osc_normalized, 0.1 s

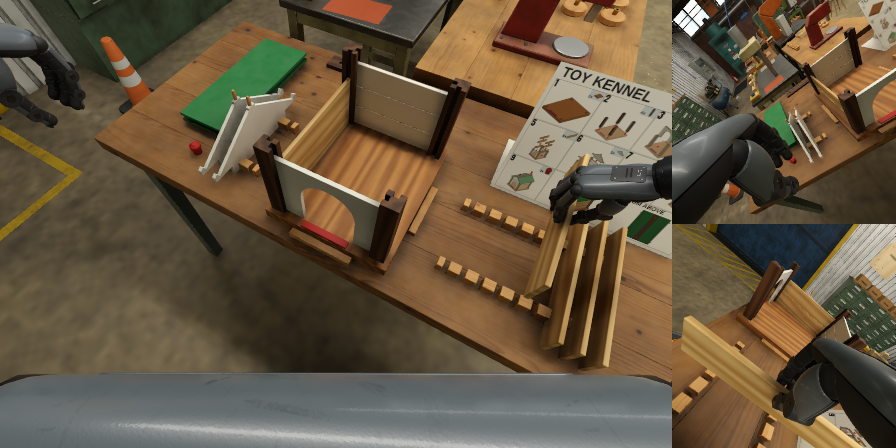R 423 -419 182, 2 2 -100, 49 87 3, 3, tips 17 35 123, 24 55 124, 6 55 124, -13 55 121. L 477 382 381, 0 0 -100, -91 42 0, 22, tips 17 -27 124, 25 -66 125, 6 -66 124, -14 -66 121. Base. Head 0 60. Camera 117 0 686, 50 0 -87, 0 -100 0

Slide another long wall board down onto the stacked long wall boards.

[0.082, 0.051, 0.115, 0.010, -0.010, 0.000, 1.00, 0.000, 0.000, 0.000, 0.000, 0.000, 0.000, 0.000, 0.000, 0.000, 0.000, 0.000, 0.000, 0.000, 0.000, 0.000, 0.000, 0.000, 0.000, 0.54, 0.000, 0.000, 0.000, 0.000, 0.000, 0.000, 0.000, 0.000, 0.000, 0.000, 0.000, 0.000, 0.000, 0.000, 0.000, 0.000, 0.000]
